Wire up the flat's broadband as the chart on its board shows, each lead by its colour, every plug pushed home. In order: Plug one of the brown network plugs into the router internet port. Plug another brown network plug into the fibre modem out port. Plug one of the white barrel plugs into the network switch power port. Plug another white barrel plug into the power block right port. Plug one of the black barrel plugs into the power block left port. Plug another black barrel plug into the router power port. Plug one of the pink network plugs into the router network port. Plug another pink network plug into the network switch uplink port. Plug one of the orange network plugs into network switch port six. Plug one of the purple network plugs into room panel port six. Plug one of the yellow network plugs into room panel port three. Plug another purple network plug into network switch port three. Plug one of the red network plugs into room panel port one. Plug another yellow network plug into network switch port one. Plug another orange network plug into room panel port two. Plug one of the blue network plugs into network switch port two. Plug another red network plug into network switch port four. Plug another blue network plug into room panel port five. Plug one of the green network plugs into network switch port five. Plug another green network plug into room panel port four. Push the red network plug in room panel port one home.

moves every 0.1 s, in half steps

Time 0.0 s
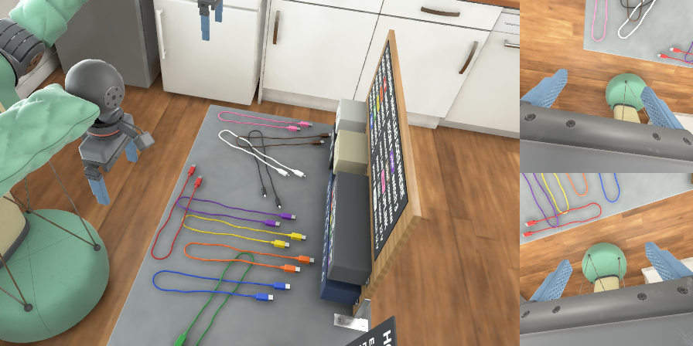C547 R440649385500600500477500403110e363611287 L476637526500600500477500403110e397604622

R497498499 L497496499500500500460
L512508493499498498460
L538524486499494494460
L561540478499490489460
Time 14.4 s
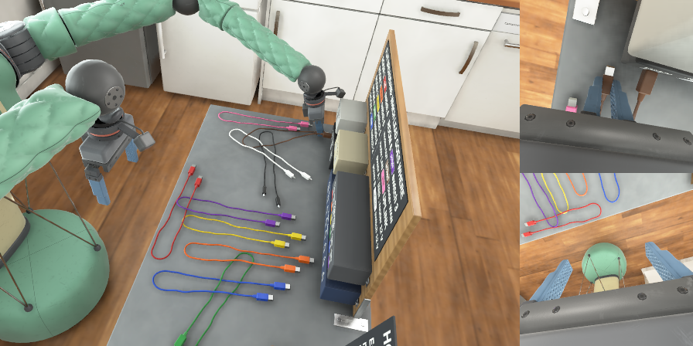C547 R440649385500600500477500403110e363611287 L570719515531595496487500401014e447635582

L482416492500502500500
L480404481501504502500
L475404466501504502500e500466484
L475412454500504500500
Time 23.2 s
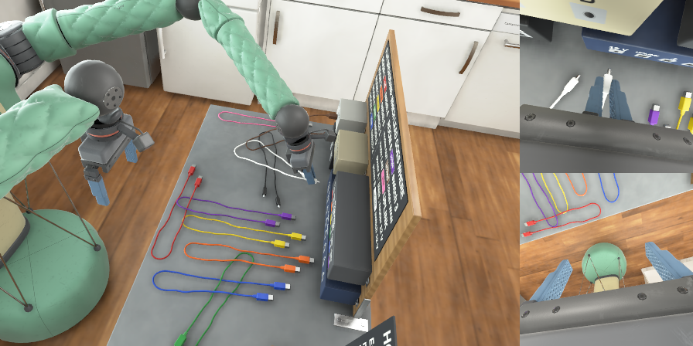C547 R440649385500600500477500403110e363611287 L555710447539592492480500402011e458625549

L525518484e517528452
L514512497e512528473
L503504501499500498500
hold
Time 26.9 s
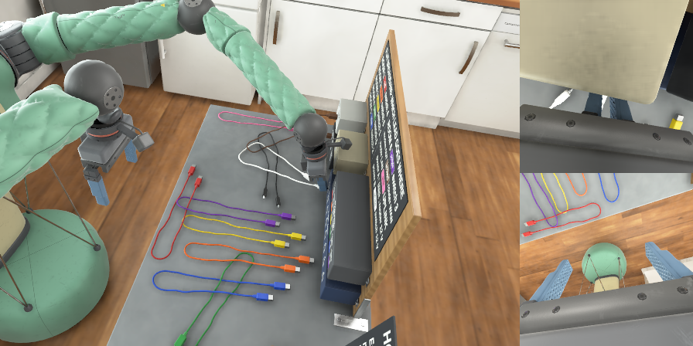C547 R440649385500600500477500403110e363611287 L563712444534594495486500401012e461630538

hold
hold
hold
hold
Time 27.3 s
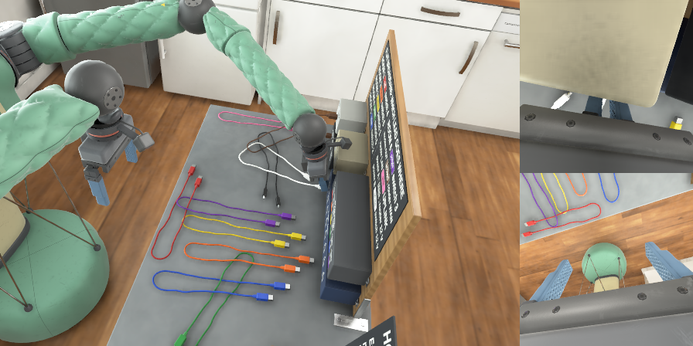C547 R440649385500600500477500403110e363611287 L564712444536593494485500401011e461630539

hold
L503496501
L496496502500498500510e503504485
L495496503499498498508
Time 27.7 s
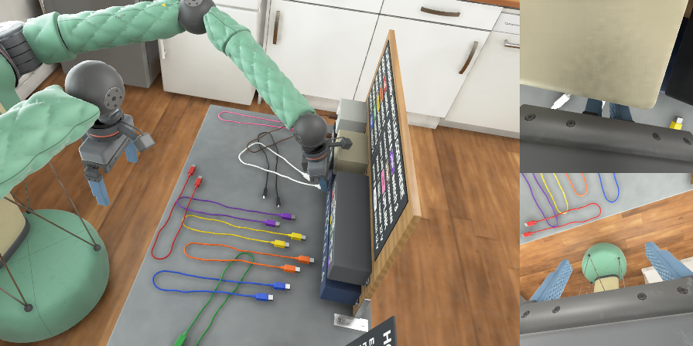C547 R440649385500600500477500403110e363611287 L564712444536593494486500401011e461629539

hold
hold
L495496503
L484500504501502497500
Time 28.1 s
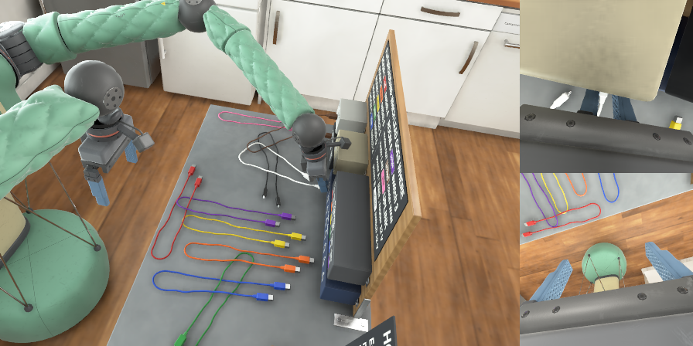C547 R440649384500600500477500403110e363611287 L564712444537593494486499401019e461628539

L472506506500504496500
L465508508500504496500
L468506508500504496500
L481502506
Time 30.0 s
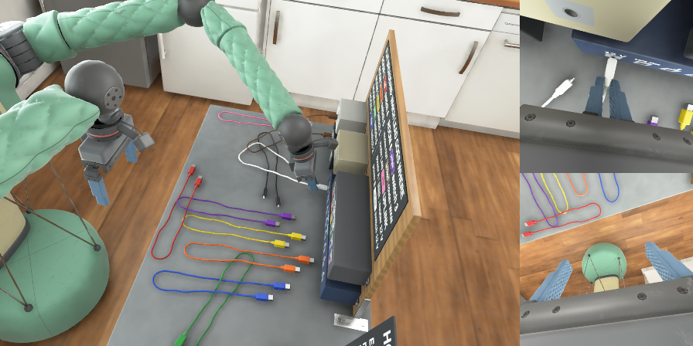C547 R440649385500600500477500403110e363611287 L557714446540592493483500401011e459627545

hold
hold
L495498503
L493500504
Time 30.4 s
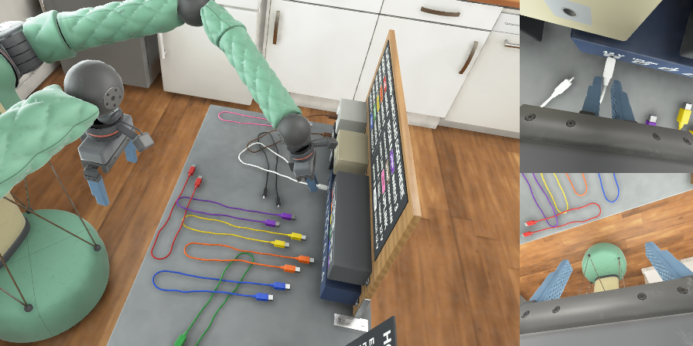C547 R440649385500600500477500403110e363611287 L557714445540591493483500401016e459627546

L493498504500500500484
hold
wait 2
L498496501
L503498501
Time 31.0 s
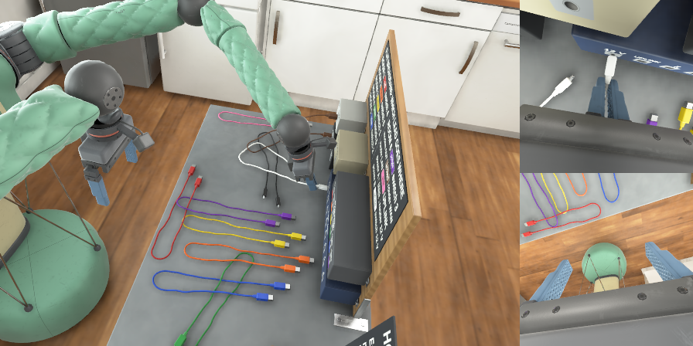C547 R440649385500600500477500403110e363611287 L556714446540591493483500401006e459627546

L507498501
L513498499e509514475
L518498499
L521498497
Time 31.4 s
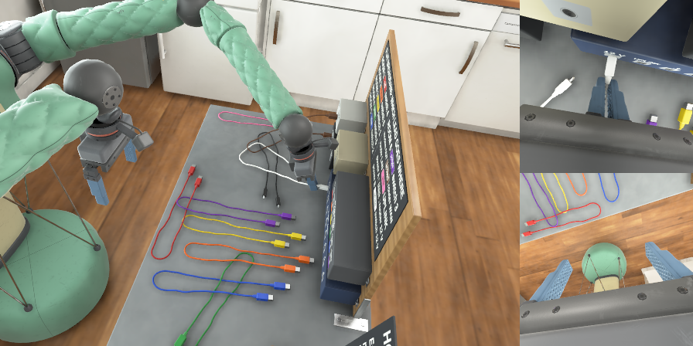C547 R440648385500600500477500403110e363611287 L557714445538592494483500401006e459627544

L522498499
hold
hold
hold
hold
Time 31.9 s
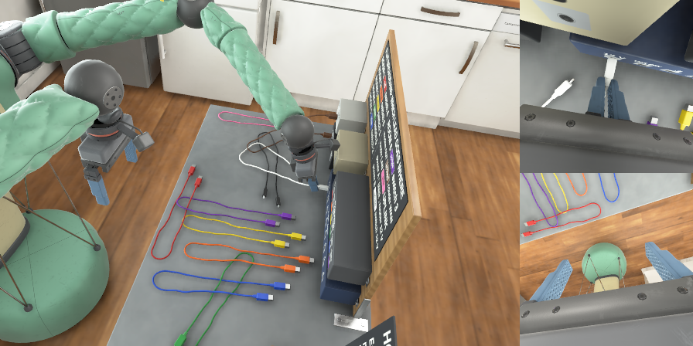C547 R440649385500600500477500403110e363611287 L557715445538592494483500401007e460628544

L509492500
L503492501497500495513
L501492502
hold
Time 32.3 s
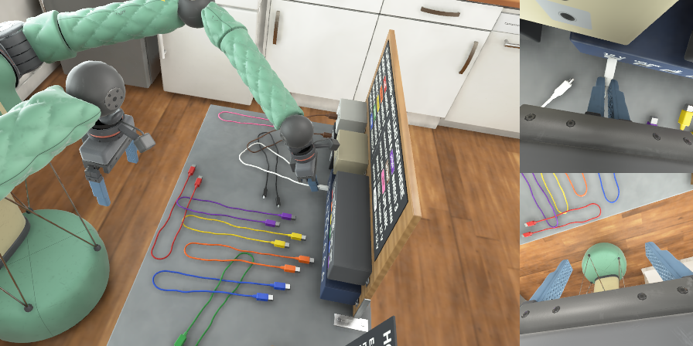C547 R440649385500600500477500403110e363611287 L558714445539592493483500401018e460628545

hold
L498492501
L487474505500504500500
L478456510500508500500e496488509
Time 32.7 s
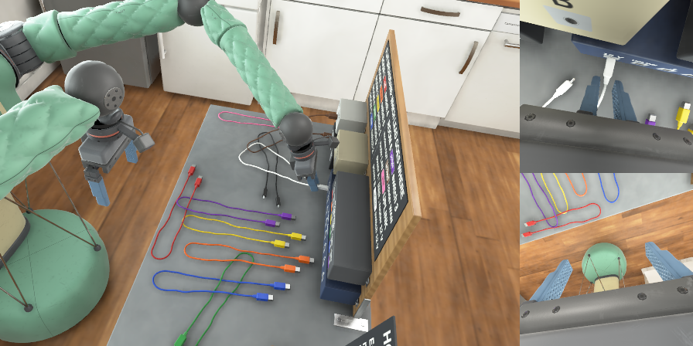C547 R440649384500600500477500403110e363611287 L557713445539592493482500402020e459627546

L478452521501518502500
L482464530502528504500
L487478543501532506500
L489488547501534506500
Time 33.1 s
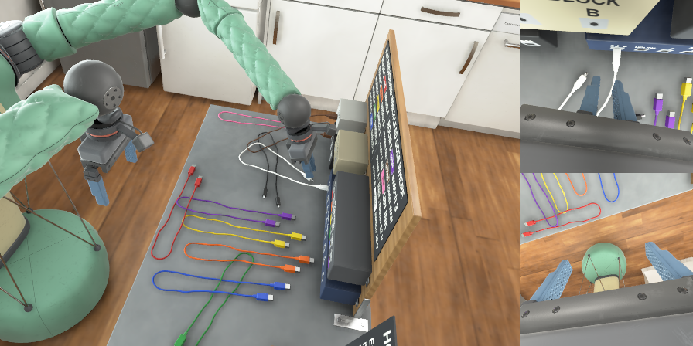C547 R440649385500600500477500403110e363611287 L553705452535593486463500407020e456625555

L491494550501534506500
L492494548503534505500e494522531
L493500550503532505500
L492508543502532504500
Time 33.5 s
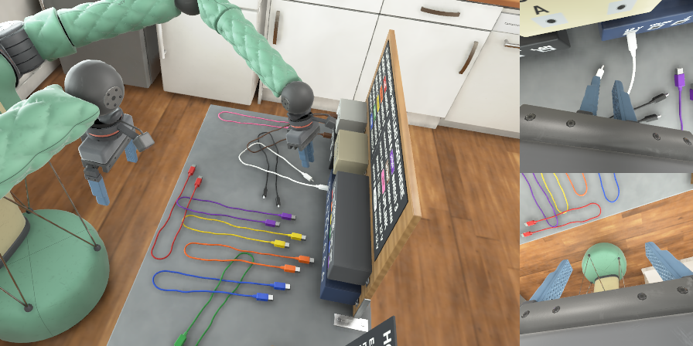C547 R440649385500600500477500403110e363611287 L552705461528594481444500417020e453628565

L494524531502532504500
L497532515505530504500
L499524507504520503500
L498506501
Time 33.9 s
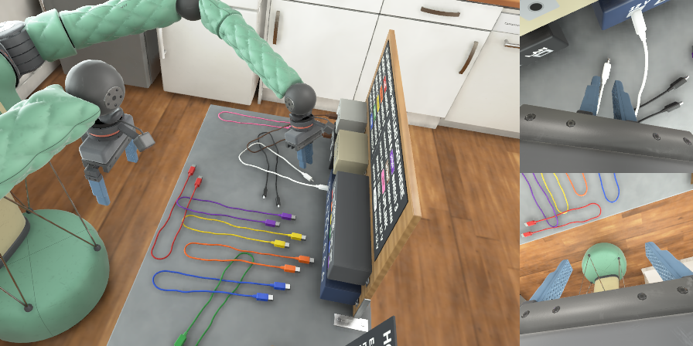C547 R440649385500600500477500403110e363611287 L552711465521595478428500430020e453634568

hold
L496494500
hold
hold
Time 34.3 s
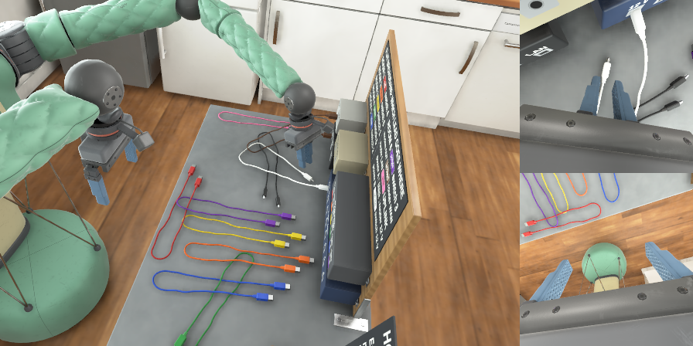C547 R440649385500600500477500403110e363611287 L551710465522595478428500430020e453634568

L500498500
L499498498
hold
hold
hold
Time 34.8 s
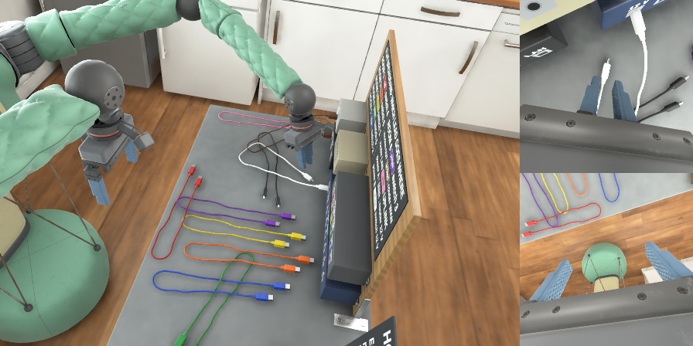C547 R440649385500600500477500403110e363611287 L552711465522595478428500430020e453634568

L504514498e511512478
L507532496
L509542491
L507538492
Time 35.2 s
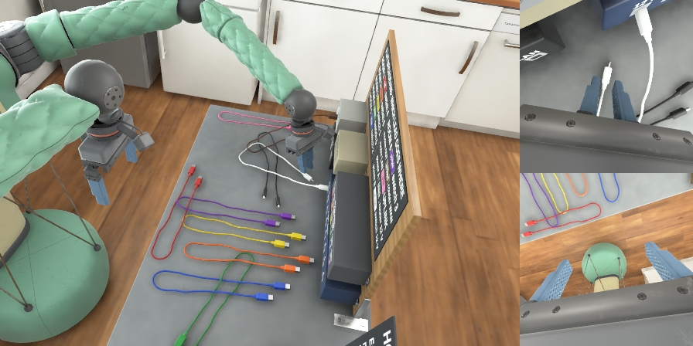C547 R440649385500600500477500403110e363611287 L553715465522595478428500430020e455636566

L505528493
L503516496
L499506498
hold
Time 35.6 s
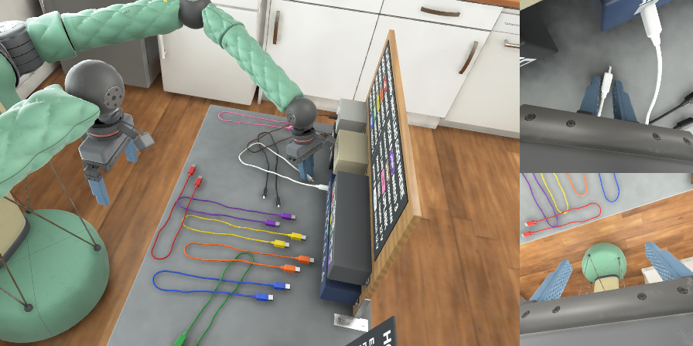C547 R440649385500600500477500403110e363611287 L554721463521595478428500430020e456639564

hold
L498498501500500500480
hold
hold
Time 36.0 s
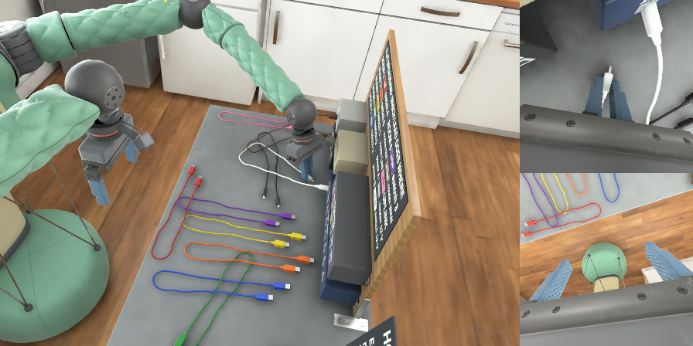C547 R440649385500600500477500403110e363611287 L554721463521595478428500430011e456639564

hold
L497484499
L499464498500498500500e505492484
L498446496500490500500e502478483
L496440493500478500500e504472477
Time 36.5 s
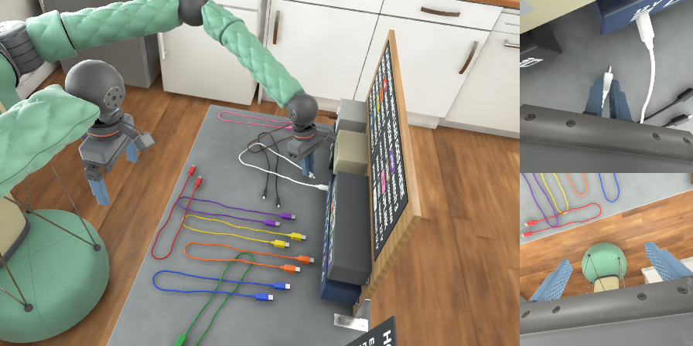C547 R440649385500600500477500403110e363611287 L554716463522595478430500428011e455635564

L495444491500468500500e505470472
L498446488500464500500
L497446486500464500500
L495444482500464500500
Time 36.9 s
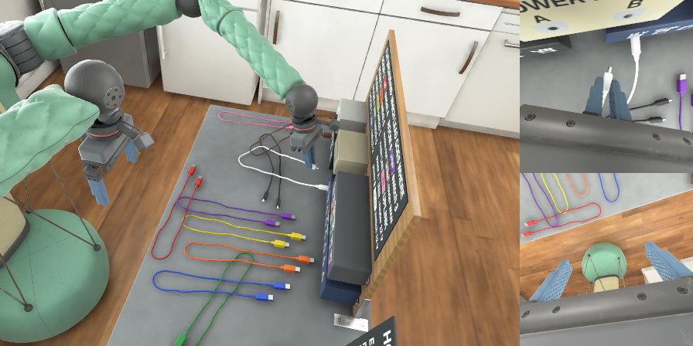C547 R440649385500600500477500403110e363611287 L554705460527595484450500414011e455627561

L495446482500464500500
L496444484500464500500e506470458
L502448483500466500500e506472453
L512448480500470500500
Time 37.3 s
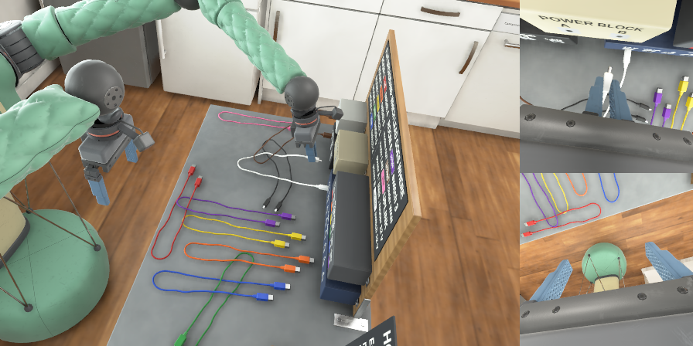C547 R440649385500600500477500403110e363611287 L554694456530595491473499404011e454619556

L524466485502478499500
L534484488
L529500495
L515500499
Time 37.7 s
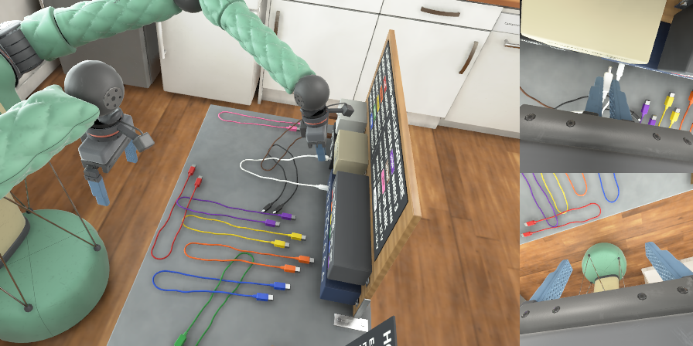C547 R440649385500600500477500403110e363611287 L560691454530595495483500402011e456618548

hold
hold
hold
hold
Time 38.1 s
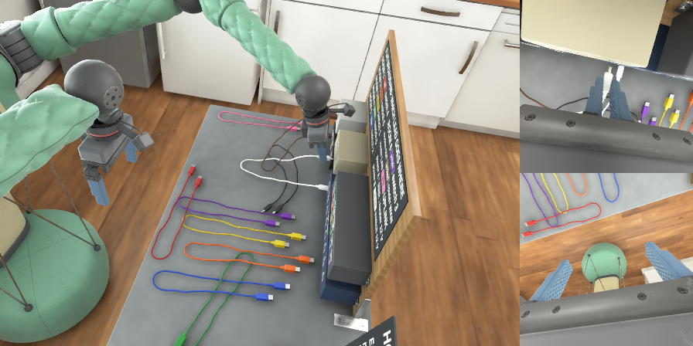C547 R440649385500600500477500403110e363611287 L560690454531595495482500402011e456618548

hold
L503500501498498501500
L505500502497498499500
L508498502
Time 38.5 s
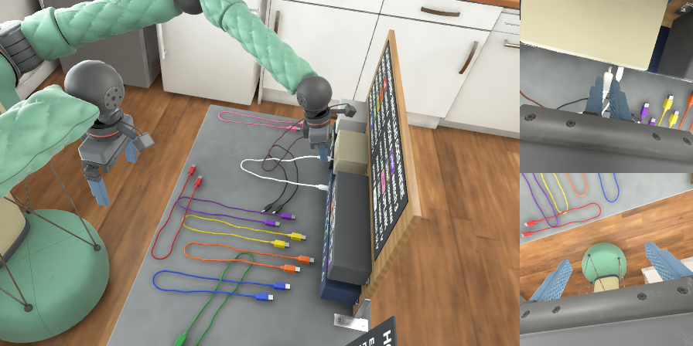C547 R440649385500600500477500403110e363611287 L561691454530595495483500401011e457619548

L510496501
L511496499
L511498499
L512498498
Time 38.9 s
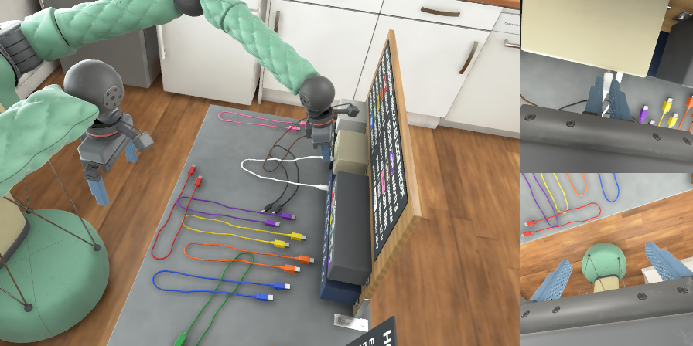C547 R440649385500600500477500403110e363611287 L563691453530595494483499401011e457620546

L515498499e510512469
L518498499
L515498499
hold
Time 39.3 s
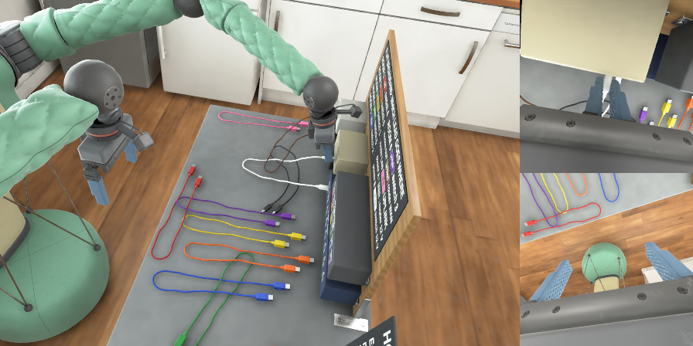C547 R440649385500600500477500403110e363611287 L564691453529596495483499401011e458620544

hold
hold
L509498500
L504500503499500494510
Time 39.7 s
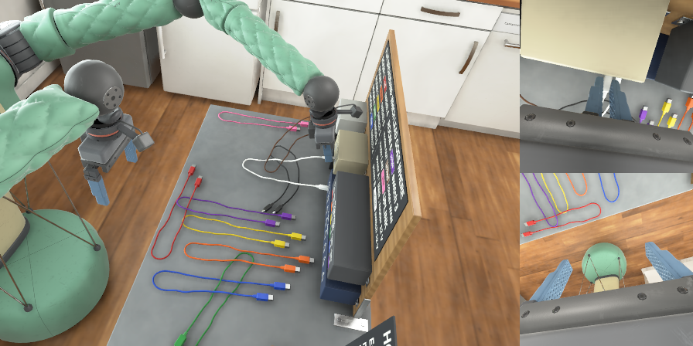C547 R440649385500600500477500403110e363611287 L564691453529596495483500401011e458620544

L503500501499500494506
hold
hold
L493486504
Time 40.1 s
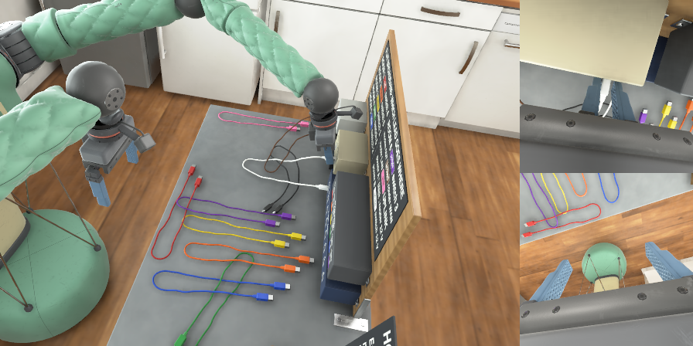C547 R440649384500600500477500403110e363611287 L565692453530595495483500401017e458620544

L484466504499506498500
L475450500500514500500
L460456490500528500500e497496511
L450478480501542502500e498506513
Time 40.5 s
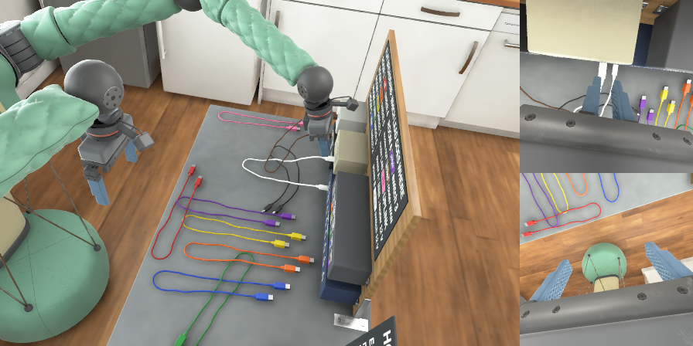C547 R440649385500600500477500403110e363611287 L559684452530595490469500405017e456617549

L445494475501552502500e501518515
L445506471499558503500e508530510
L444510469499566503500e509536509
L444512469501572502500e511540503
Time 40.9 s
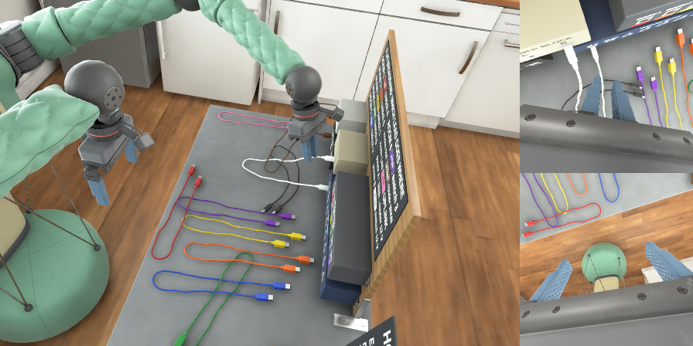C547 R440649385500600500477500403110e363611287 L548685445522595479432500427017e455619554

L444512469501578502500e512542498
L446514468501580502500
L451524470503582501500
L458536473503582501500e521556472
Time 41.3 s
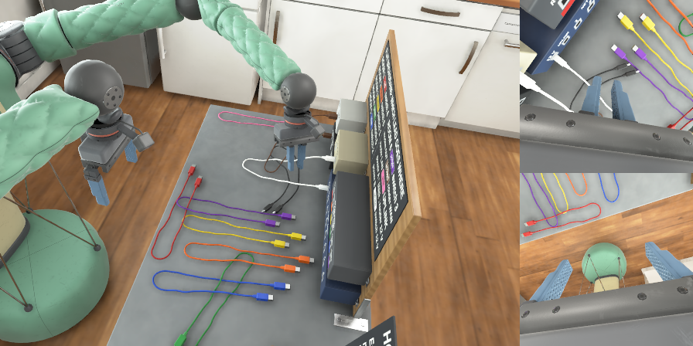C547 R440649385500600500477500403110e363611287 L538689439509596473405500469017e457627555

L470548478503578501500e520554466
L480554481502572499500e523556458
L487558484502564499500e522560456
L488558486502558499500e518556458
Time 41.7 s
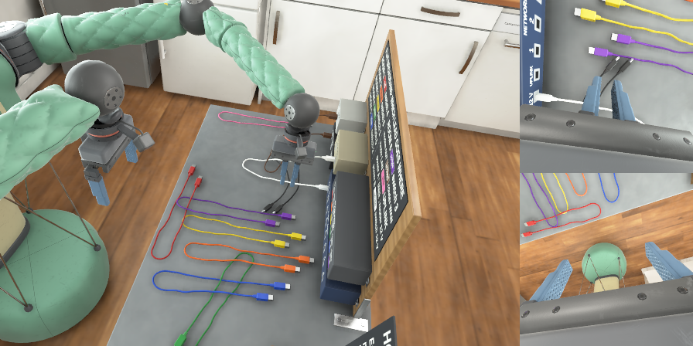C547 R440649385500600500477500403110e363611287 L534702435493596474403500525017e460636550

L490558490502550499500e517550456
L492552489500544500500e514542458
L493532492500526500500e511532466
hold
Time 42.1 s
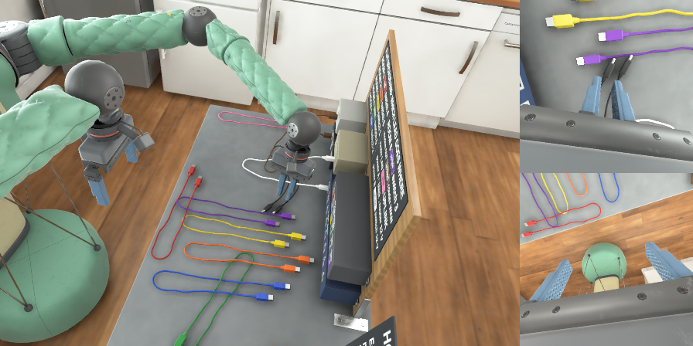C547 R440649385500600500477500403110e363611287 L533711433487596477412500548017e462643545

hold
L499496503500500500500
hold
L498498501
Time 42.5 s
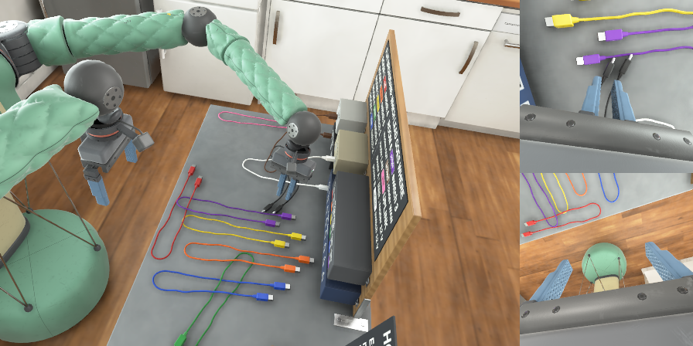C547 R440649385500600500477500403110e363611287 L533711433487596477413500548017e462643545

L497500499500502500500
L496514497499514498500
L494530494499528498500
L491540491500530500500
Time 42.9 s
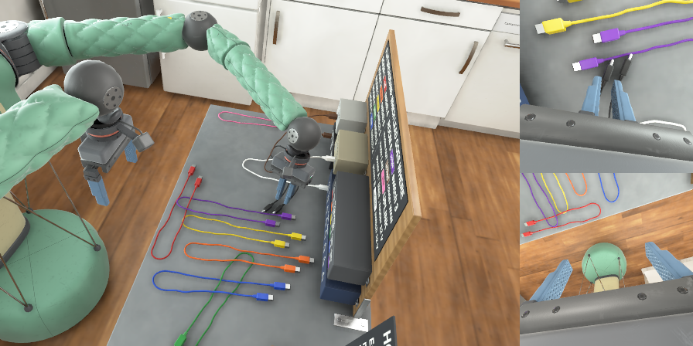C547 R440649385500600500477500403110e363611287 L532715431484596479420500559017e463646544

L491540491500526500500
L493532495500516500500e508524468
L495520498500506500483e505518477
L496506500
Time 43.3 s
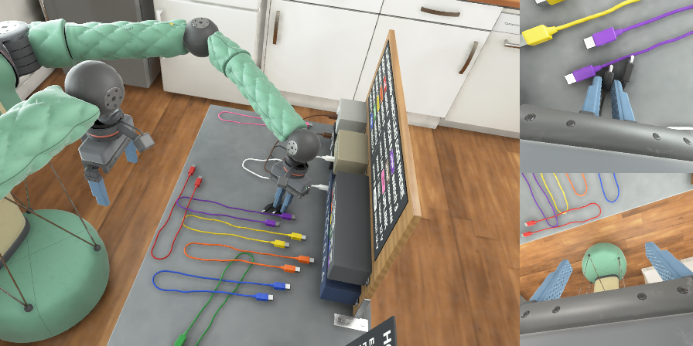C547 R440649385500600500477500403110e363611287 L531722430482596481425500567011e463649541

L496500502499500498500
hold
L499496503
L499476503500496500500
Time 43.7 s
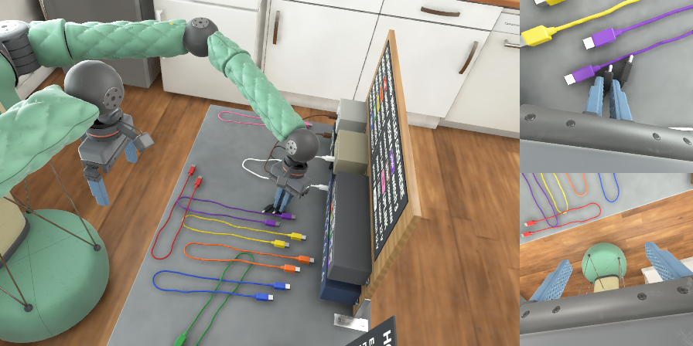C547 R440649385500600500477500403110e363611287 L531721430483596480425500567011e463650541

L500454504500490500500
L499440507500476500500e498476501
L499442510500460500500e496472509
L499442510500448500500e494472515
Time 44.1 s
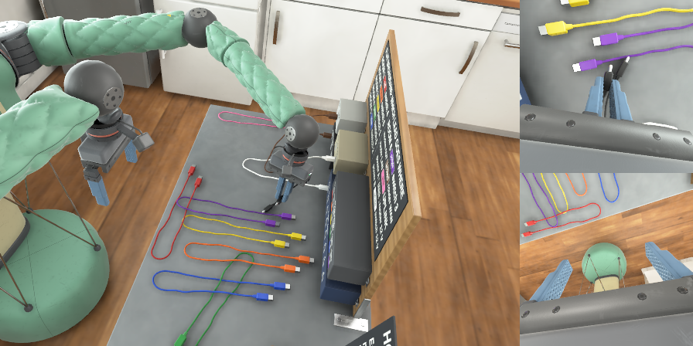C547 R440649385500600500477500403110e363611287 L531711431487597477413500550011e462644544

L499444510500440500500e494470515
L500444512500434500500e492468518
L500446516500428500500e490464519
L500448521500422500500e489460517
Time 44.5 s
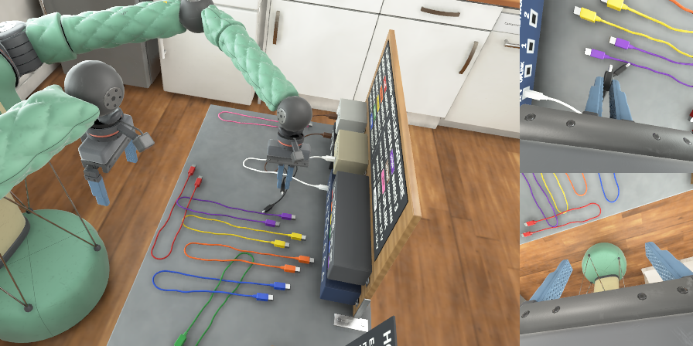C547 R440649385500600500477500403110e363611287 L531700434499597474400500503011e459635551

L501450527498416501500e487456518
L502458533498416501500e486460519
L502462540500414500500e485458515
L503468546500414500500e484458513
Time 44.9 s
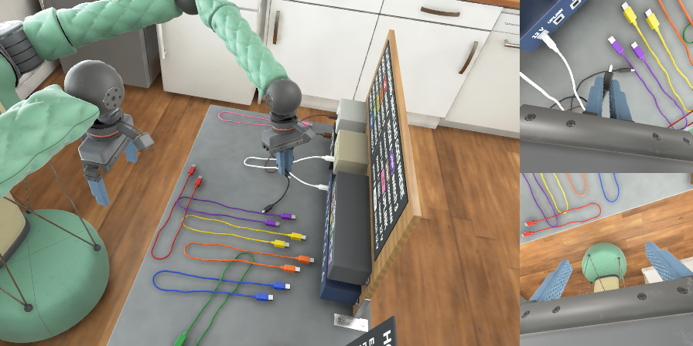C547 R440649385500600500477500403110e363611287 L532692441514597478416500445011e455624558

L504476548500420500500e487466509
L506482552501426502500e489474506
L508486552501432502500e492478502
L514488550500438500500e495484498
